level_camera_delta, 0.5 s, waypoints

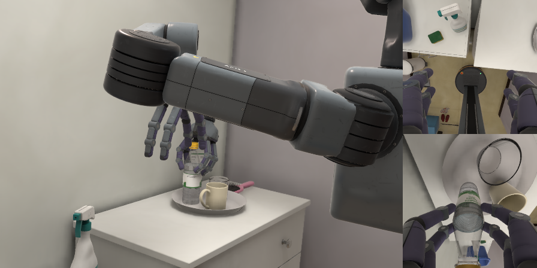R -2 412 1716, -21 93 -29, 82 0 -57, 49, tips 23 -37 175, 22 31 175, -22 29 175, -22 -35 176. L -45 238 1210, 0 100 0, 51 0 86, 151, tips 22 88 176, 22 -88 176, -22 -88 176, -22 88 176. Camera 544, 1 16 99, 100 -6 0

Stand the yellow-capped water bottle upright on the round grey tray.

R500501500499499501541t500483501i500524500m500524500r500482500 L500500500
